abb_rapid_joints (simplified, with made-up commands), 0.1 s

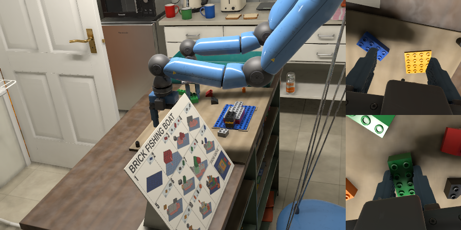R joints -6 30 60 0 -90 74, 607 -162 898, 0 0 -100, -93 -37 0, 31. L joints 0 31 70 0 -102 83, 620 215 971, 0 0 -100, 99 -13 0, 78. Torso joints 793. Base. Camera 228 1400 1657, 26 -85 -46, -96 -24 -11
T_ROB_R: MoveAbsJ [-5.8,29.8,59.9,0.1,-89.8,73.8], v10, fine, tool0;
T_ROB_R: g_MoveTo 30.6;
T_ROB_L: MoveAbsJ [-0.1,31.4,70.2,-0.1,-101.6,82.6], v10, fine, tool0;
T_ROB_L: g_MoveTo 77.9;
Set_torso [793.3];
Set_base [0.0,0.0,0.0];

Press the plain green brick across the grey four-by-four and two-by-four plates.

T_ROB_R: MoveAbsJ [-7.5,26.3,69.1,0.1,-95.6,70.6], v400, fine, tool0;
T_ROB_R: g_MoveTo 0.0;
T_ROB_L: MoveAbsJ [-0.1,31.3,70.5,-0.1,-101.7,82.5], v20, fine, tool0;
Set_base [0.1,-0.1,0.0];
